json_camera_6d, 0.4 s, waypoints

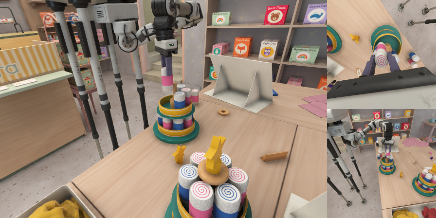R 14 -150 685, 7 87 48, -37 -43 83, 33. Base. Camera 1274, -6 -87 -49
{"arm": {"position": [0.014, -0.150, 0.685], "rotation": [-0.928, 0.235, -0.290, -0.367, -0.428, 0.826], "gripper": 0.033}, "base": [0.000, 0.000, 0.000]}

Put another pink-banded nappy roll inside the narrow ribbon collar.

{"arm": {"position": [0.018, -0.099, 0.712], "rotation": [-0.928, 0.233, -0.292, -0.367, -0.430, 0.825], "gripper": 0.031}, "base": [0.000, 0.000, 0.000]}
